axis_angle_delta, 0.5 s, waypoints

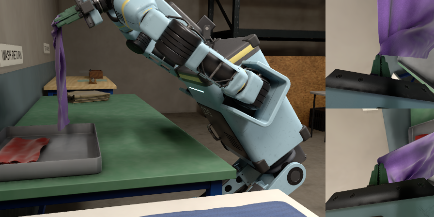R 681 -69 472, 89 -1 -46, -46 0 -89, 2. L 678 130 434, 89 -1 -46, -46 0 -89, 3. Base. Camera 598 1191 339, -23 -96 -17, -97 23 1

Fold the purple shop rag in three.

right position: 0.1 -0.1 0.3; rotation: 0.23 -0.97 0.00 1.1; gripper: 0.2
left position: 0.1 0.0 0.3; rotation: 0.23 -0.97 0.00 1.1; gripper: 0.2
base: 0.0 0.0 0.0
